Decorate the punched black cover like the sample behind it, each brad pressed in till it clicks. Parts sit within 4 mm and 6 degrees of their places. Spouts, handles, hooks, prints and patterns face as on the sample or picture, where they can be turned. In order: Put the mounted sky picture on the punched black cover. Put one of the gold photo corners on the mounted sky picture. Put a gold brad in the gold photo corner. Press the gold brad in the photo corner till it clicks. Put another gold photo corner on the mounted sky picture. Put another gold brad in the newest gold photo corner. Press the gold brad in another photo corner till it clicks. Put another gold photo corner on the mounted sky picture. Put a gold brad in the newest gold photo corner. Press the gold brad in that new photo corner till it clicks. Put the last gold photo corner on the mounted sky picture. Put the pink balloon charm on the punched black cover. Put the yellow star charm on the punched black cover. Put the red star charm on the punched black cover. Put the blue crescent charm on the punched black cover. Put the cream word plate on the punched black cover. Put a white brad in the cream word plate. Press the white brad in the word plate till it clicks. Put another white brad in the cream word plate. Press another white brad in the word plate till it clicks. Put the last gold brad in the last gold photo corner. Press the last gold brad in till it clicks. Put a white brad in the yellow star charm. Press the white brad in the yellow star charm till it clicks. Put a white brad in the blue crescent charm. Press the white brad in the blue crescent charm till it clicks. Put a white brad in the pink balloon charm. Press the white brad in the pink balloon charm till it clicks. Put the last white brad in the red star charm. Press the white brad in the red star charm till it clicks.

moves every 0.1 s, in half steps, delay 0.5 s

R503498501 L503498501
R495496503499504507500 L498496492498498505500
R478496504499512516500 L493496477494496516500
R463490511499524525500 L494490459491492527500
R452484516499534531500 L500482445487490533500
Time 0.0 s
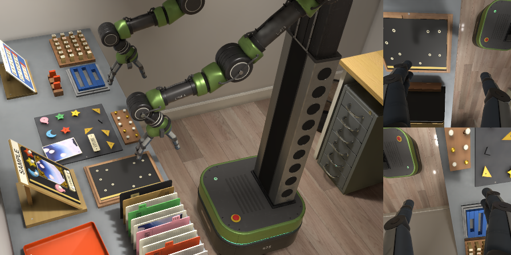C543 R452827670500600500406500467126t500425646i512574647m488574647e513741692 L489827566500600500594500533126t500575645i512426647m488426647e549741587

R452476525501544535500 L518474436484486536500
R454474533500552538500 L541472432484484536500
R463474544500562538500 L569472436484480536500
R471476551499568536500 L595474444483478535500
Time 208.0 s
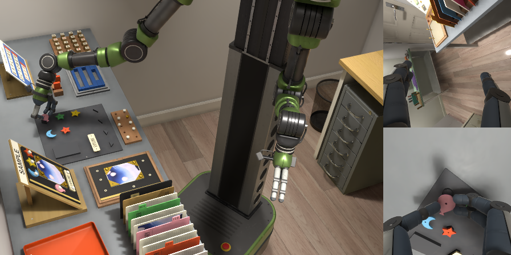C543 R372853632497600495542506591020t500480628i512518630m488518630e463772650 L582800495484565426514576563126t500575645i512426647m488426647e605784603

R621498400497452499500m500498499
R621500400497450499500i500498499m500497499
R620500399497448499500
R620498399499446498500
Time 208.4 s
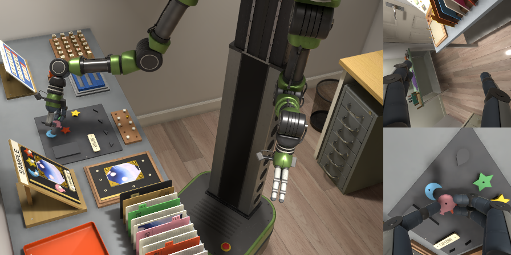C543 R388851618498600495524505597020t500481629i512518630m488517630e476779647 L582800495484565426514576564126t500575645i512426647m488426647e605784603

R620498399499446498500
R618498399499448498500
R618500399497448499500
R619500401496450497500
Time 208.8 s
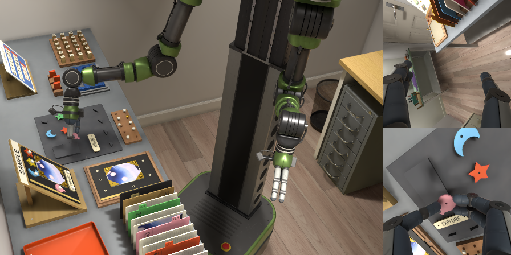C543 R408851602500600494497506600019t500481629i512518630m488517630e489783644 L582800495484565426514576564126t500575645i512426647m488426647e605784603

R619500401496452497500
R618498399498454496500
R620498399499456498500
R616500400499460498500
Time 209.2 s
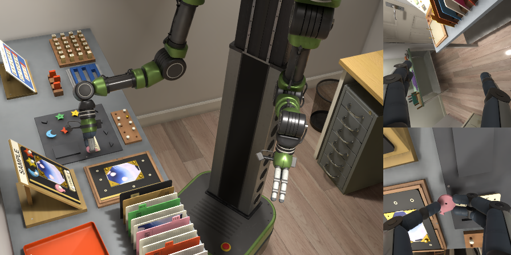C543 R427851585502600494468506594019t500481629i512518630m488517630e497785642 L582800495484565426514576564126t500575645i512426647m488426647e605784603

R609504408497466499500
R596510419497472499500
R575518440
R551520458
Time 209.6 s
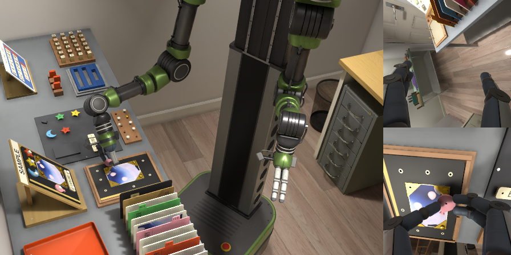C543 R446851569504600495443507582019t500481629i512518630m488517630e500785640 L582800495484565426514576564126t500575645i512426647m488426647e605784603

R530516479m500499500
R513508490i500499500
hold
hold
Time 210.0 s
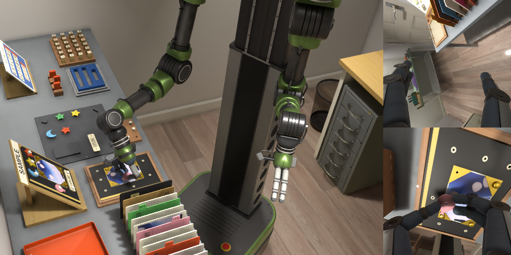C543 R463852554505600495429507570019t500481629i512518630m488517630e501785636 L582800495484565426514576564126t500575645i512426647m488426647e605784603

hold
hold
hold
hold
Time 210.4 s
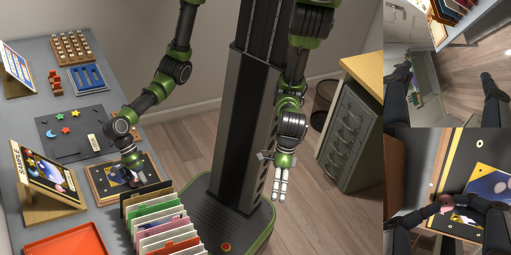C543 R468855550506600495427508568019t500481629i512518630m488517630e502785634 L582800495484565426514576564126t500575645i512426647m488426647e605784603

hold
R499498503
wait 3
R500506504499498498500
R500512504501496497500
R500516504500496496500
R501514502
hold
